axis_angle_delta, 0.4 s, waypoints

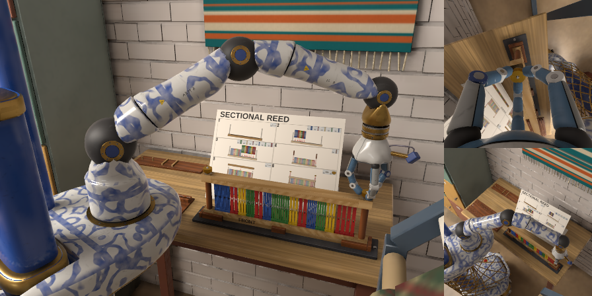R 503 -412 172, -1 0 -100, -91 42 0, 21, tips 0 -19 146, 16 8 145, -16 9 146. Base. Camera -354 -722 664, 67 63 -39, 67 -74 -3

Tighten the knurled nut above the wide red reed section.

position: -0.1 0.1 0.0; rotation: -0.01 0.02 1.00 1.6; gripper: 1.9; thumb: 0.0 -0.1 0.0; index: 0.1 0.0 0.0; middle: -0.1 0.0 0.0
base: 0.0 0.0 0.0
